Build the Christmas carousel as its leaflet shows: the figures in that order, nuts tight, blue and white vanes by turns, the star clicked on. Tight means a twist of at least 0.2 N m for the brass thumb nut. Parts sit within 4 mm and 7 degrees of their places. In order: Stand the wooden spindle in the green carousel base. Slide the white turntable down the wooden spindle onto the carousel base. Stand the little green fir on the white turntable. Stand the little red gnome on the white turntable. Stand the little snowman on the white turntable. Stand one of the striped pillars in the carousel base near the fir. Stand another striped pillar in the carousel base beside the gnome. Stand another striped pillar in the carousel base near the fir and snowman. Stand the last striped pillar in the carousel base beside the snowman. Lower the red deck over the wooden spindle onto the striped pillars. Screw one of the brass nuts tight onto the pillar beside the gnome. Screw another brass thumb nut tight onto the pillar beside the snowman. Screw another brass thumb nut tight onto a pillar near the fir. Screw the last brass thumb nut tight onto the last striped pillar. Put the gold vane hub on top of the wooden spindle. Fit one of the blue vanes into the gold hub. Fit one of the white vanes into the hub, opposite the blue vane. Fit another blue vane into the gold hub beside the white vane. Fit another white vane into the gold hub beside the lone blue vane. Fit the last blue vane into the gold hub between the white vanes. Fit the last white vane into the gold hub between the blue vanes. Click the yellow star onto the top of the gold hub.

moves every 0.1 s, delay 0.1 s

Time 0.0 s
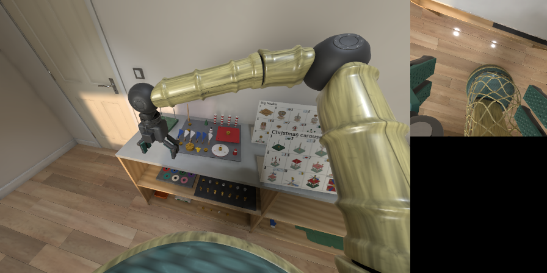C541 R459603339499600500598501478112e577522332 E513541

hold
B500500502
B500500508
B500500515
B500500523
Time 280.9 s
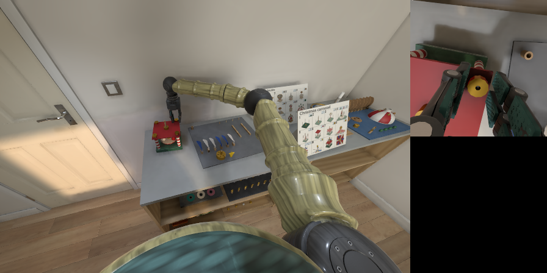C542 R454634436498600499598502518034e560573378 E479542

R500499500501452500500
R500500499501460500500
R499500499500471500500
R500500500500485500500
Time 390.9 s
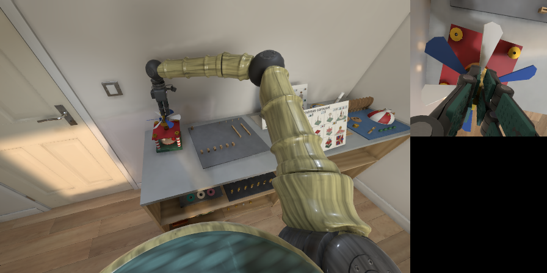C542 R444609417498600502519502402008e556539373 E479542

hold
R500511500
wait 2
R500507500
R500503500
R500499500
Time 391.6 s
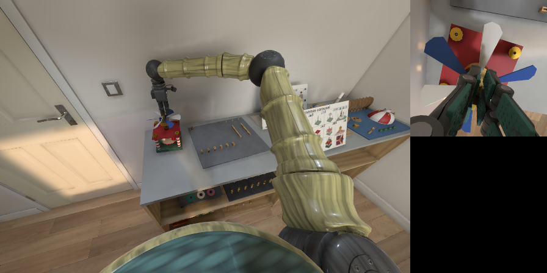C542 R444608417498600502519502402008e556539373 E479542

R500497500
R500497500
hold
hold
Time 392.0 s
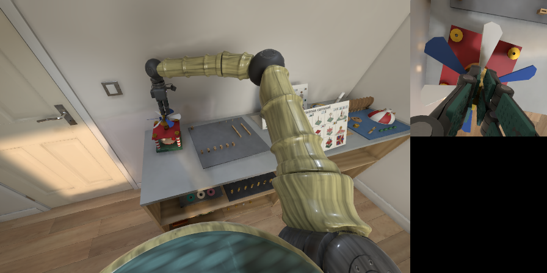C542 R445608417500600501519501402008e556538372 E479542

hold
R500501499
R500502499
R500502500
hold
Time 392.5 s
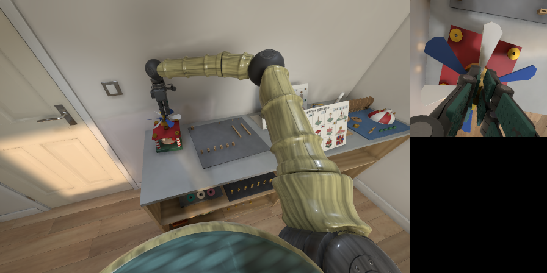C542 R445608417500600501519502402008e556538372 E479542

hold
R499500499500500500516
hold
hold
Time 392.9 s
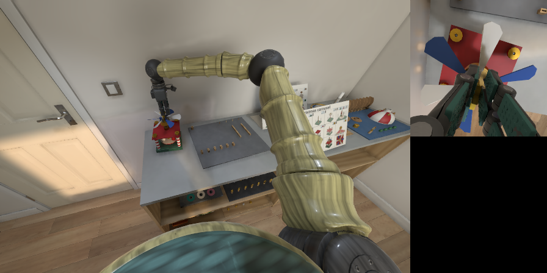C542 R444608417499600501519501402021e556538372 E479542

R500500500
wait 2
R500497499
R500485498
R501471495
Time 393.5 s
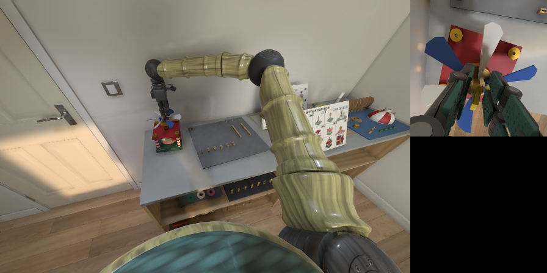C542 R445607417500600501519501402024e556537372 E479542

R504463486
R506463476500500500516
R509468467
R510476460
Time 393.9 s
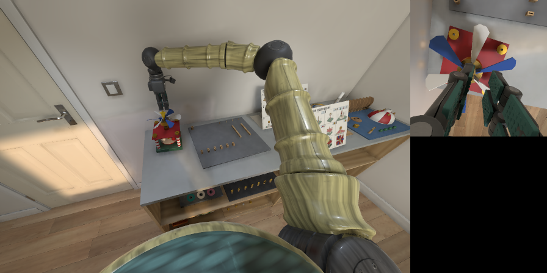C542 R446594411499600502519502402024e559531370 E479542

R511482459
R510486461
R509492466
R507497473
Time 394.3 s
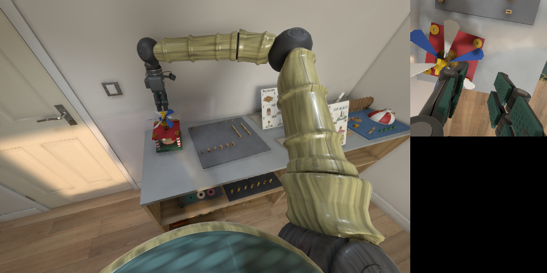C542 R451585394499600502519502402040e568523366 E479542

R504502483
R502505492
R500505497
hold
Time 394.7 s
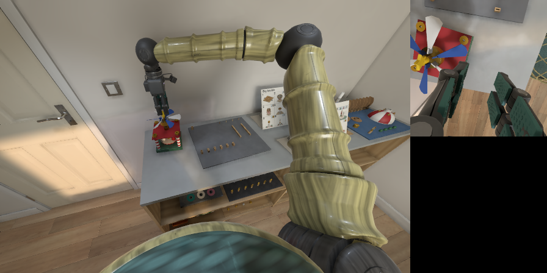C542 R453585386499600502519502402040e572522364 E479542

hold
hold
hold
hold
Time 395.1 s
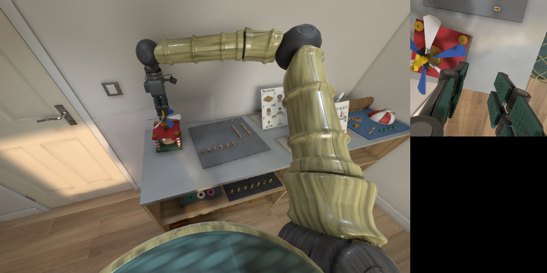C542 R453586386499600501519501402040e572522365 E479542

hold
hold
hold
hold
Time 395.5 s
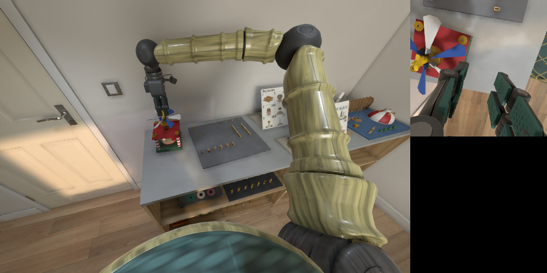C542 R453586386499600501519501402040e572522365 E479542

done
